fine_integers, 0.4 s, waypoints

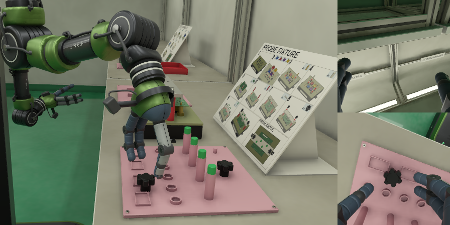R 378 -547 61, -1 1 -100, -43 90 1, 62, tips 0 -41 146, 12 39 146, -12 39 146. L 148 364 -28, 91 27 31, -32 94 14, 126, tips 0 75 145, 12 -74 147, -12 -74 147. Base. Camera 312 -1118 325, 17 95 -28, 99 -16 6
37800,-54681,6104,6902,-30599,-208,6242,0,-4052,14578,1151,3888,14646,-1151,3912,14642,14790,36411,-2783,-928,12651,3739,12610,0,7513,14546,1151,-7404,14656,-1152,-7404,14655,0,0,0

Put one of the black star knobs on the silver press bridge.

37684,-54952,5992,6764,-30614,-82,6260,0,-4046,14583,1151,3858,14650,-1151,3945,14645,14789,36431,-2792,-944,12654,3730,12610,0,7519,14543,1152,-7410,14652,-1151,-7410,14652,2,2,1
